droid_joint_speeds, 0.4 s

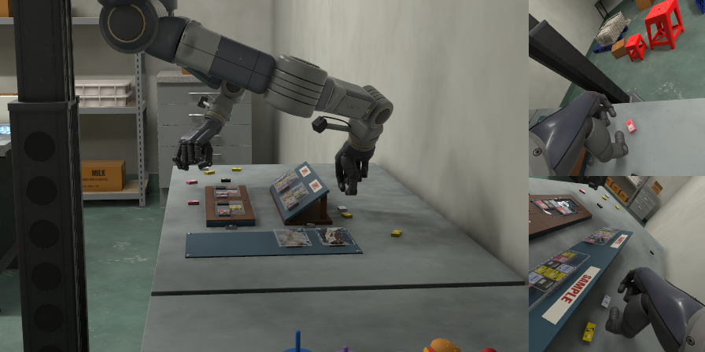R joints 11 69 -92 56 106 -56 -61, 512 58 36, 0 -1 -100, -9 100 -1, 17, tips 17 25 106, 17 69 108, 7 44 74, -10 40 66, -21 39 60. L joints 94 88 -127 104 104 -83 -143, 176 378 35, 0 -1 -100, 84 55 -1, 17, tips 17 -25 106, 17 -69 108, 7 -44 74, -10 -40 66, -21 -39 59. Torso joints 569. Base. Camera 191 -1601 407, 8 98 -19, 100 -8 0

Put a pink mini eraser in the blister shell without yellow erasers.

[-0.03, -0.01, 0.00, -0.03, -0.01, 0.03, 0.03, 0.83, 0.000, 0.000, 0.000, 0.000, 0.000, 0.000, 0.000, 0.000, 0.000, 0.000, 0.000, 0.000, 0.000, 0.000, 0.000, 0.00, 0.00, -0.02, -0.02, -0.04, -0.01, -0.08, 0.83, 0.000, 0.000, 0.000, 0.000, 0.000, 0.000, 0.000, 0.000, 0.000, 0.000, 0.000, 0.000, 0.000, 0.000, 0.000, 0.000, 0.000, 0.000, 0.000]
